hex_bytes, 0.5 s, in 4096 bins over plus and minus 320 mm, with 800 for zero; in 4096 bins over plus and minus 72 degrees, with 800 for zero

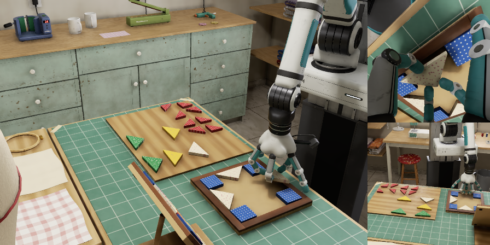R 267 683 966, 0 100 1, -88 0 -48, 38, tips 0 -27 133, 100 -32 140, 16 22 132, -16 22 133, -99 -33 139. Base. Camera 727, 0 47 88, 100 -1 0

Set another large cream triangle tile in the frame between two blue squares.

7F7807805800800800DB3800800800800800800800800800800800800800800800800800800
